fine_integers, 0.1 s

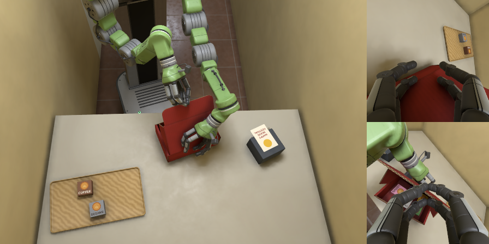R 591 -9 281, 77 10 -64, 47 -77 44, 0, tips 19 -5 145, 18 6 146, -18 4 145, -18 -8 146. L 723 -9 112, 26 -63 -73, -29 -77 57, 45, tips 18 31 146, 18 -30 146, -18 -30 147, -18 29 146. Base. Camera 1113 -237 1288, -40 18 -90, 33 94 5
59081,-911,28090,24936,9626,12275,0,1945,-547,14511,1842,647,14637,-1842,383,14547,-1842,-835,14611,72277,-866,11201,24237,-2500,4591,4494,1848,3059,14627,1842,-3035,14628,-1842,-3042,14692,-1842,2877,14646,0,0,0

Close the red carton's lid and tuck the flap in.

58467,-938,26478,24954,9687,12139,0,1841,1559,13254,1842,-2572,12476,-1842,-2574,12494,-1842,2382,12552,72263,-888,11140,24230,-2721,4670,4498,1848,3067,14625,1842,-3046,14622,-1842,-3043,14685,-1842,3045,14660,-8,0,0
